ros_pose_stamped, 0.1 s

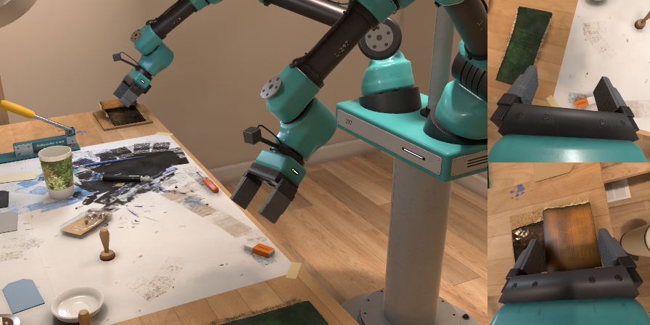R 692 -700 57, 73 -2 -69, -6 -100 -2, 89. L 731 356 136, 72 16 -68, 7 -98 -16, 94. Camera 1167 1237 645, -39 -83 -39, -90 44 -3
right_pose: {position: {x: 0.6923, y: -0.6998, z: 0.0565}, orientation: {x: 0.918, y: -0.030, z: 0.396, w: 0.000}}
right_gripper: {position: 0.0886}
left_pose: {position: {x: 0.7307, y: 0.3558, z: 0.1361}, orientation: {x: -0.916, y: -0.003, z: -0.391, w: 0.088}}
left_gripper: {position: 0.0940}

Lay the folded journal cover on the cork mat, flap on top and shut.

right_pose: {position: {x: 0.6924, y: -0.6998, z: 0.0356}, orientation: {x: 0.920, y: -0.030, z: 0.391, w: 0.001}}
right_gripper: {position: 0.0828}
left_pose: {position: {x: 0.7308, y: 0.3558, z: 0.1361}, orientation: {x: -0.916, y: -0.003, z: -0.391, w: 0.088}}
